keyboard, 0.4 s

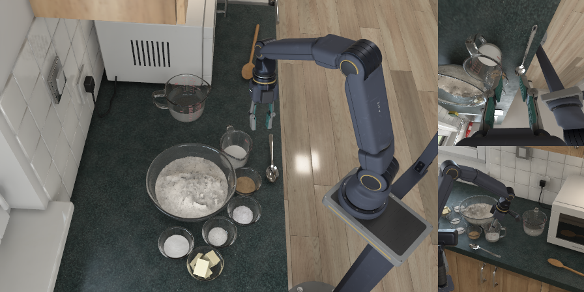R 160 1040 828, 2 94 -34, 99 4 17, 34. Camera 1182, 3 81 58, 100 -4 0

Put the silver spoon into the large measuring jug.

> d38 f57 w28 i15 e10 l1
